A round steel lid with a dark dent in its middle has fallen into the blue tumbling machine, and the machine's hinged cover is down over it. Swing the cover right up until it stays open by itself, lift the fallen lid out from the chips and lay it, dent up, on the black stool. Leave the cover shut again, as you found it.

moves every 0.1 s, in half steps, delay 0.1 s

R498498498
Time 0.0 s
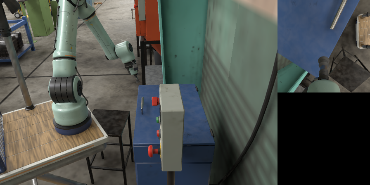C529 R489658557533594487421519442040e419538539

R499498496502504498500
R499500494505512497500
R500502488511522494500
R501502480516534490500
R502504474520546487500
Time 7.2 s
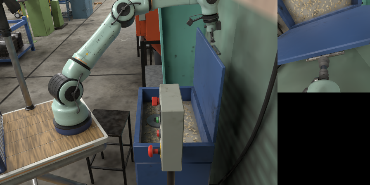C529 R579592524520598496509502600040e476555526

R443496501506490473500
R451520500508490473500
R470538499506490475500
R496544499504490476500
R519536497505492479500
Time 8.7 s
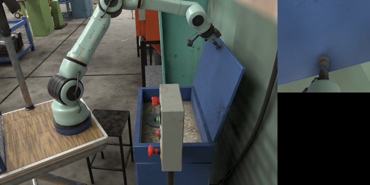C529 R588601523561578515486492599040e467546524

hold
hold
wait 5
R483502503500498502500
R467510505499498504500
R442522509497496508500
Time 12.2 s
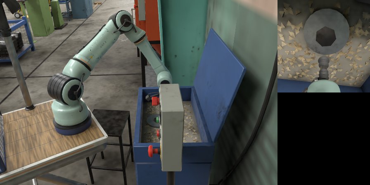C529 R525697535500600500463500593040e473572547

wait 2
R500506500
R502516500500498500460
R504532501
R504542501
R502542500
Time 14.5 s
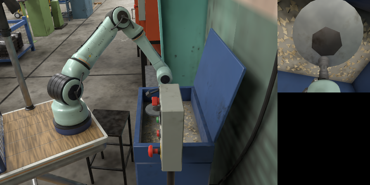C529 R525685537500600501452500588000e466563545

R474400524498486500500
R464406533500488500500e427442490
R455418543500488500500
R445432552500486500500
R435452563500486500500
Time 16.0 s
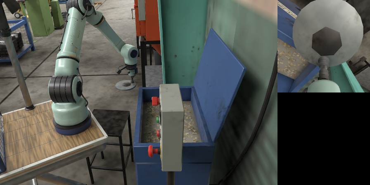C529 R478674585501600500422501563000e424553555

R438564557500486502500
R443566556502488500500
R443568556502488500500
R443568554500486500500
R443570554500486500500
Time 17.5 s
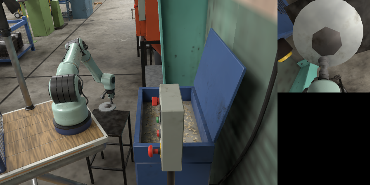C529 R435739628500600500404501528000e403613581

R469584528502488500500
R476578523502488502500
R485568516502490502500
R491556509500492500500
R493542503500494500500
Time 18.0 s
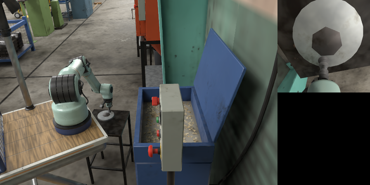C529 R428761635500600500402500518000e403639580

R498530502502496500500
R500518500
R500508500500498500500
R500502500
hold
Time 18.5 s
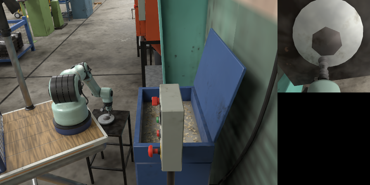C529 R427768635500600500401500514000e404649578

hold
hold
hold
R500498498
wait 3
R500498500
R500504500
R500508498
R500508498
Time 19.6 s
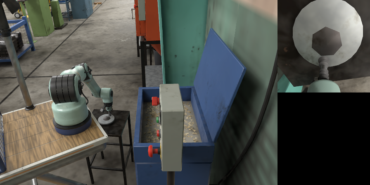C529 R428769635500600500401500514000e404649578

R500508498
R500508498
R500508500
R500508500
R500508498
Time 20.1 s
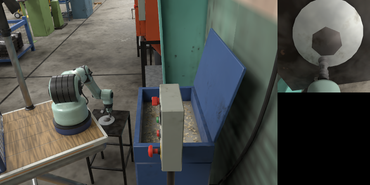C529 R428772635500600500401500514000e405653577

R500498500
R500498498
hold
R498498498
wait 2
R500498500500500500530
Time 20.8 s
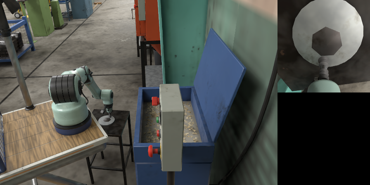C529 R428772635500600500401500514000e405653577

R500498498
hold
hold
hold
hold
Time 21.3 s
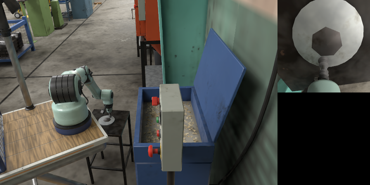C529 R428772635500600500401500514040e405653577

R500480498502502498500
R503460496502506498500
R507434493505510497500
R512412490509512495500
R519398485511514496500
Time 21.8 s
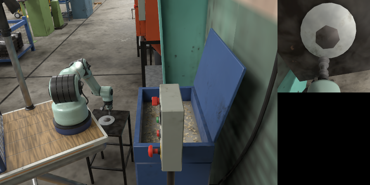C529 R429762634502600503402501520040e403643580

R526396480513516496500
R530396476515516494500
R535398473517514493500
R539398470517514493500
R544402468517516495500
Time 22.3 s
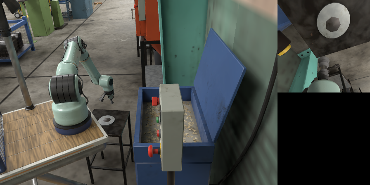C529 R437733628509598517406502534040e401610581

R544404466517516495500
R546406465517516495500
R548408465517516493500
R550408463517516493500
R553408462515516494500
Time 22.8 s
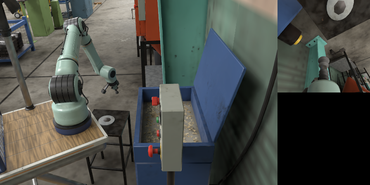C529 R450708619518593532412501548040e409582574

R553412460513516494500
R553414460513516492500
R555414458511516494500
R557416458509516495500
R559416459507516495500
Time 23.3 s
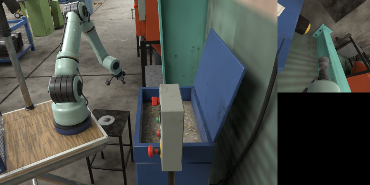C529 R465683608529587539421499561040e416560561

R560418457503516494500
R560418455503516496500
R560420455501516496500
R562422455498516498500
R564422455500516498500
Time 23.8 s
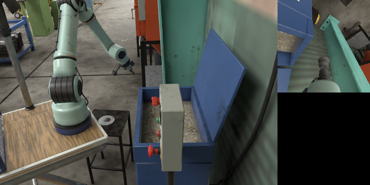C529 R482661596538585536431500572040e416546549

R566422454500516498500
R564424454498516498500
R564426454498516498500e489486480
R568428452500516498500e497486481
R568428452500516498500
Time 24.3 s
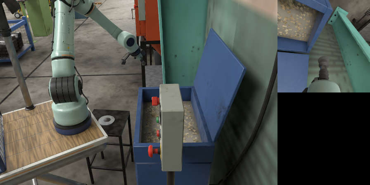C529 R501641583544585530443501582040e413539540

R569430450500516498500
R569432450500516498500
R573432449500516498500
R573434449500514500500
R573436449500514500500
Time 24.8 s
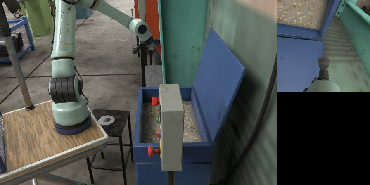C529 R521622570549584523455501589040e417536535

R573438449500516498500
R575440447500516498500
R575442449502514500500
R577444447502514500500
R580446446502516500500e552512502
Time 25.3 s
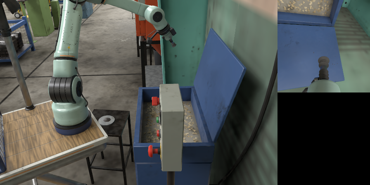C529 R544604554551584516470500595040e431535532

R580450446502516500500e556516505
R581454446502514500500e563516500
R582456444502514500500
R584460443502516500500
R586466445504516501500
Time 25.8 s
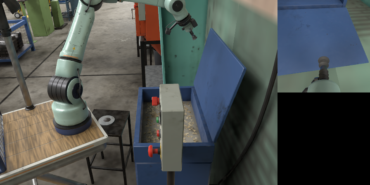C529 R565593540552585511483498599040e445539532

R588472445504514501500
R588480445502514500500
R583488448502514500500
R575500461502512502500
R563510476502508502500
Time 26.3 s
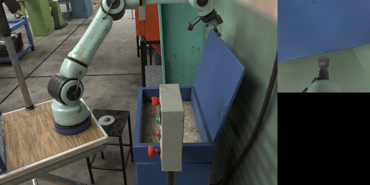C529 R589588525552585505497496600040e468549527

R548522489499506504500
R535530495497506506500
R522538500497504508500
R512538498499502506500
R504530501499502504500e513522508
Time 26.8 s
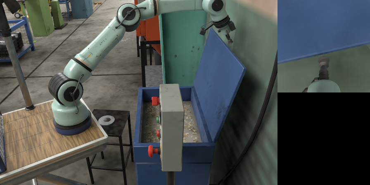C529 R601596523547588501502497600040e484561524

R498520500500502502500
hold
R496500499
hold
hold
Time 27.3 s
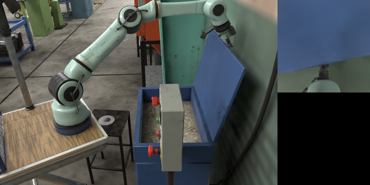C529 R601601523546589501503498600040e486564525

R498496500
hold
R492496499500500502500
R484496499
R474494500499502508500
R462490500497504516500
R454490499496506524500
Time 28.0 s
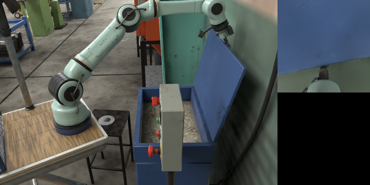C529 R597600523541591500505498600040e484563526

R449488500497506532500
R449488500496506536500
R449490500494506536500
R451498500497504534500
R460508500497502534500
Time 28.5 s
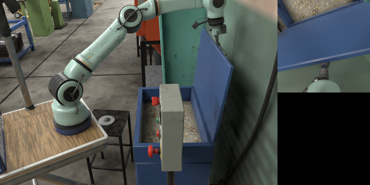C529 R584598523512599495510504599040e486563524

R468518499498502528500
R476526498499502522500
R478528499500500514500
R478528499499500508500
R464520500496500499500
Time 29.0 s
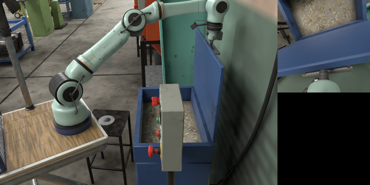C529 R577604523491599493510508599040e489567523

R445514499495498493500e433454542
R425510500494498487500
R411514500491498482500
R401518500491498480500
R397524500491496478500
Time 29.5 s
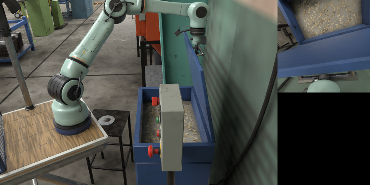C529 R559610523500599487509513599040e469554533

R399532500491496478500e378456529
R401540500491496478500
R407546499492496476500
R411552500492496476500
R415558501491496478500
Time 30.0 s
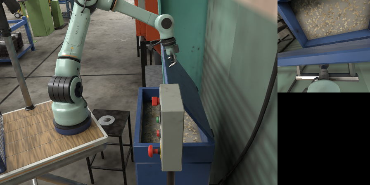C529 R532621524522595480509519598040e437542540

R421564502491496478500
R427570501492496476500
R431574501492494476500
R437580500493494479500
R445584501493496481500
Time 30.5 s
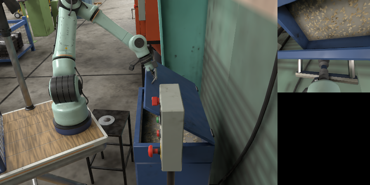C529 R511641525543586474509525597040e413548551

R451586500493496483500
R460584500494496485500
R470576499496496489500
R478564500497498491500
R484550501499498494500
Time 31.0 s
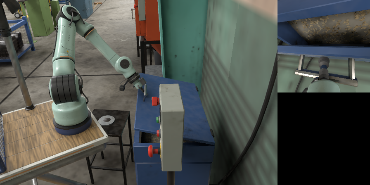C529 R500664525557577471509529595040e404566565

R488538500
R492528501500500500500
R494522501500500498500
R496516501
R498512502500500500500
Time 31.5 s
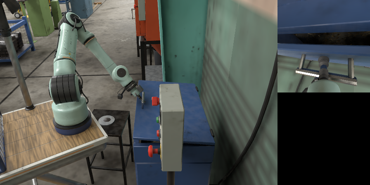C529 R497673525561574471509530595040e404576571

R498510500
R500510500
R502510500500500500500
R500510500
R500510500
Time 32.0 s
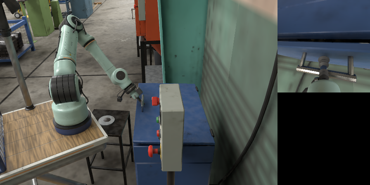C529 R496677525562573471509531595040e404580572

R502510500
R500510500500500500500
R500508500
R498506502
R494502501
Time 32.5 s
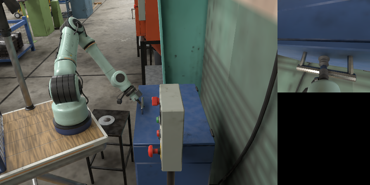C529 R496680525562572470509531595040e404583574

R492500501
R492500499
hold
hold
hold
R492498499
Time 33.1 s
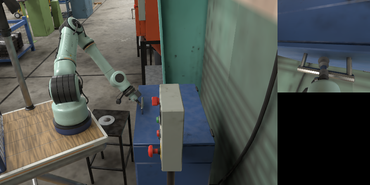C529 R494680525562573470509531595040e403583574

R484494499
R476484500
R470472499
R474452498
R484434497
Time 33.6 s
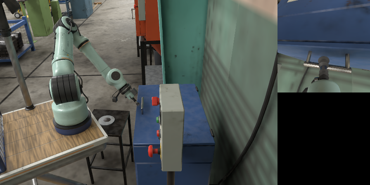C529 R489676526562573470509531595040e396581572

R500422498499500506500
R514418498500500512500
R523420498502500514500
R525426498501500516500
R519442497500500514500
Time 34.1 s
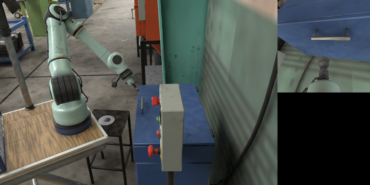C529 R492653526553580471505530595040e392560558

R511462496499500508500e506478485
R504482499
R500494500500500500500
hold
hold
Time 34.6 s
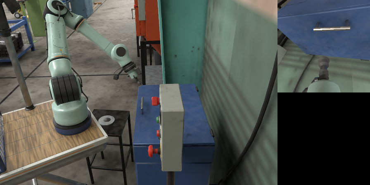C529 R494648525550582471504531595040e393557556

hold
R498500498
hold
hold
hold
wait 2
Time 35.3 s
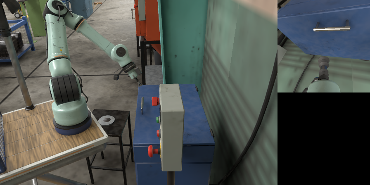C529 R494648525550582471504531595040e393557556

hold
hold
hold
hold
hold
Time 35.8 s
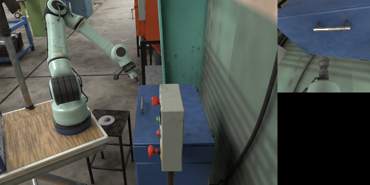C529 R494648525550582471504531595040e393557556

done
